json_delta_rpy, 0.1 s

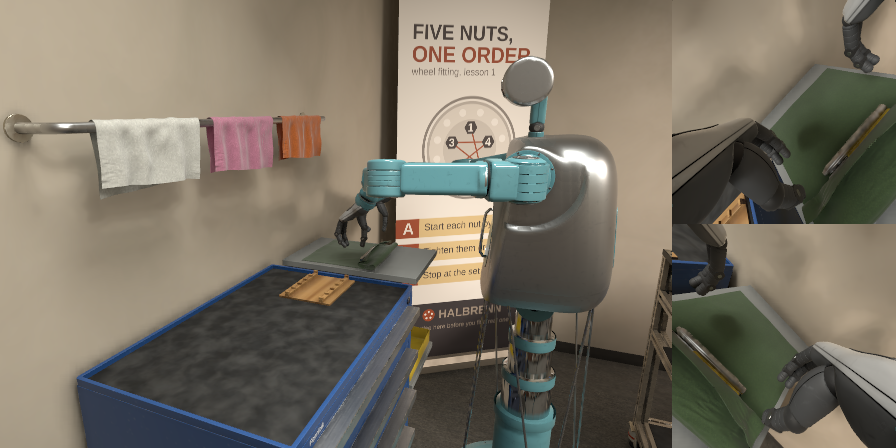R 552 -153 1031, -11 -2 -99, 99 13 -11, 43, tips 15 18 125, 21 75 125, 4 76 125. L 544 53 1032, -10 1 -99, -99 4 10, 42, tips 15 -18 124, 21 -75 126, 4 -75 125. Base. Camera -27 1288 1439, 44 -86 -24, -89 -46 -1

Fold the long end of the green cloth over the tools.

{"right": {"position": {"x": 5.6, "y": 0.4, "z": 4.6}, "rotation": {"roll": 0.3, "pitch": -1.1, "yaw": -0.1}}, "left": {"position": {"x": 4.9, "y": 0.6, "z": 4.6}, "rotation": {"roll": 0.1, "pitch": -0.9, "yaw": 0.0}}}
